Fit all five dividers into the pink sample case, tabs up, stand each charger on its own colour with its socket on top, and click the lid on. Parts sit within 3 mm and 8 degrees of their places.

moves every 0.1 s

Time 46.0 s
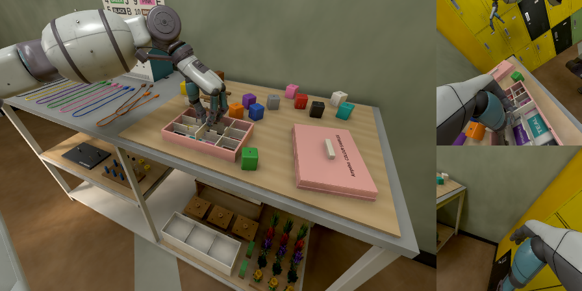C539 R679529230500600501564499577119t521486652i530630654m506630655e626516109 L496574375505600498409505542000t521452653i529434654m506433654e373538340 E540539

L500508500
L500510500
L500510501500500499500
L500509500
L499508500t501487496i500509497m500504498
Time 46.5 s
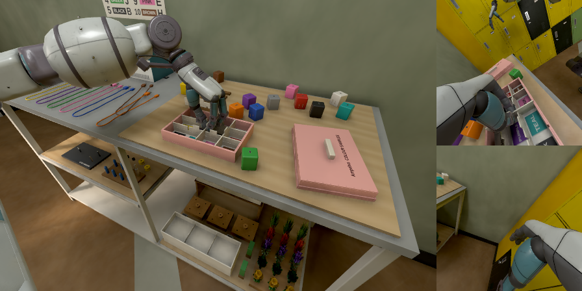C539 R679529230500600501564499577119t521486652i530630654m506630655e626516109 L496579375506600498410506542000t521452653i529434654m506433654e373539340 E540539

L500506500t500496499i500503499m500501499
L500504500t500501500i500500499m500499500
L500502500i500499500
Lm500499500
Lt500501500i500499500m500499500
Lt500503500i500497500m500497500
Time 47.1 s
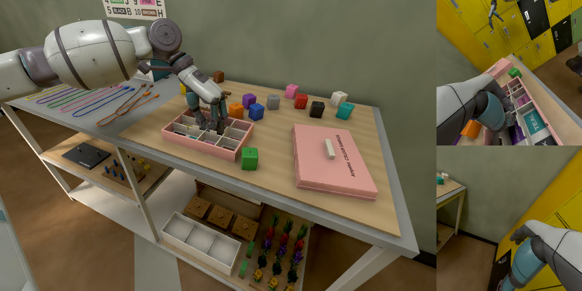C539 R679529230500600501564499577119t521486652i530630654m506630655e626516109 L496580375506600498410506542003t521454653i529432655m505431654e372539339 E540539

Lt501507500i500491500m500492500
Li500493500m500493500
Lt500503500m500496500
L500499500i501499500
L500493500
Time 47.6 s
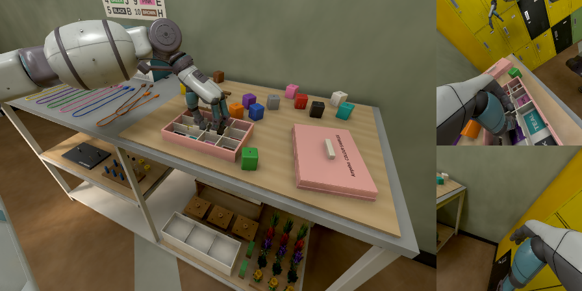C539 R679529230500600501564499577119t521486652i530630654m506630655e626516109 L496580375506600498410506542016t521460653i530424655m505424654e372539339 E540539

L500486500
L500477501
L500472503500498500500e503494503
L499476509500492500500
L497485514500485500500
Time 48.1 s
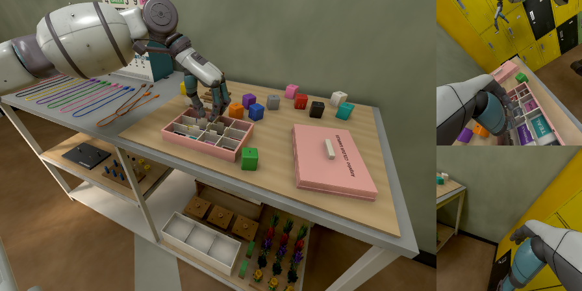C539 R679530230500600501564499577119t521486652i530630654m506630655e626516109 L496569377506600499407506536016t521460653i530424655m505424654e373537340 E540539

L496492518500480500500
L497494519500479500500
L497495520500480500500
L497497520500480500500
L497497520501479499500
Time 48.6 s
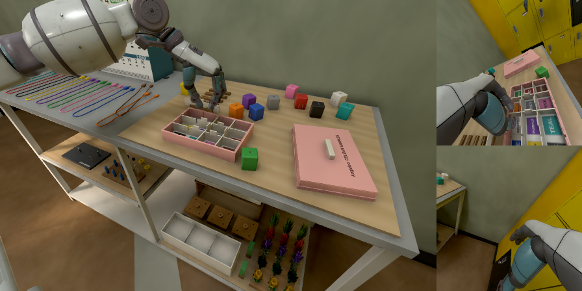C539 R679529230500600501564499577119t521486652i530630654m506630655e626516109 L494566387506600499400506500016t521460653i530424655m505424654e369536337 E540539

L496498520501479499500
L496498520501480500500
L497499520501480500500
L498500520501479500500
L497501520501479500500
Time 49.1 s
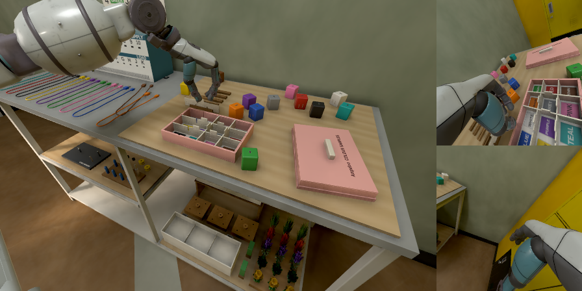C539 R679529230500600501564499577119t521486652i530630654m506630655e626516109 L492566398506600502407506464016t521460653i530424655m505424654e368535335 E540539

L496501519501480500500
L496501520501480500500
L497501520501480500500
L498502520501479500500
L498502520501479500500
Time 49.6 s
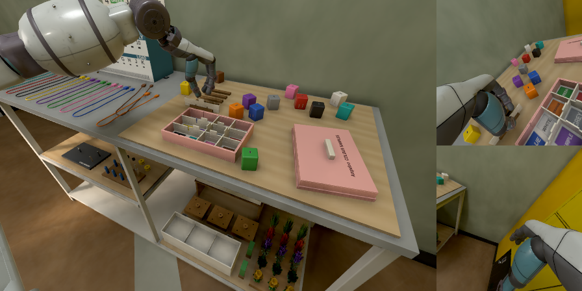C539 R679529230500600501564499577119t521486652i530630654m506630655e626516109 L490566408505600503426506433016t521460653i530424655m505424654e369536336 E540539

L497502520501479500500
L497503520501480500500
L497505519501480500500e508500508
L498509517501483501500e509500508
L499511514501486501500
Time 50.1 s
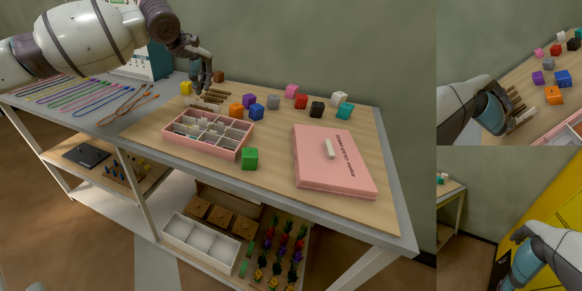C539 R679529230500600501564499577119t521486652i530630654m506630655e626516109 L489569418503600505452506413016t521460653i530424655m505424654e373536339 E540539

L499512509
L499510504
L500506500
L500502499
hold
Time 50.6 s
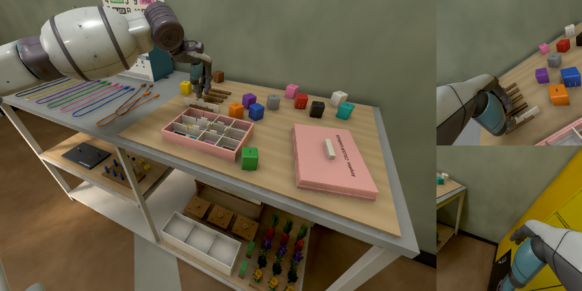C539 R679529230500600501564499577119t521486652i530630654m506630655e626516109 L489572420503600506455506411016t521460653i530424655m505424654e374537340 E540539

L500500500500499500500
hold
hold
L500504500
L500508500
